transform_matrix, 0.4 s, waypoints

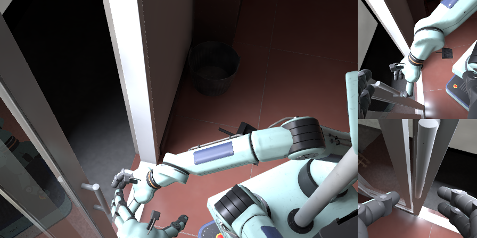R 275 543 1077, 25 63 -74, 93 -37 0, 67, tips 0 -43 177, 15 44 178, -15 48 178. L 114 486 1318, 66 -35 -67, -62 -75 -23, 152, tips 0 92 177, 15 -91 178, -15 -91 178. Camera -208 554 2275, 48 -23 -85, -43 -90 0
right matrix: 0.273 0.929 0.250 0.275 0.686 -0.370 0.626 0.543 0.674 0.001 -0.739 1.077; gripper: 0.067; thumb: 0.000 -0.043 0.177; index: 0.015 0.044 0.178; middle: -0.015 0.048 0.178
left matrix: 0.423 -0.623 0.658 0.114 -0.565 -0.749 -0.345 0.486 0.708 -0.226 -0.669 1.318; gripper: 0.152; thumb: 0.000 0.092 0.177; index: 0.015 -0.091 0.178; middle: -0.015 -0.091 0.178

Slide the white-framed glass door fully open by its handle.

right matrix: 0.274 0.929 0.248 0.261 0.691 -0.370 0.621 0.508 0.669 0.001 -0.743 1.079; gripper: 0.074; thumb: 0.000 -0.047 0.176; index: 0.015 0.047 0.178; middle: -0.015 0.050 0.178
left matrix: 0.424 -0.621 0.659 0.114 -0.566 -0.750 -0.343 0.486 0.708 -0.227 -0.669 1.318
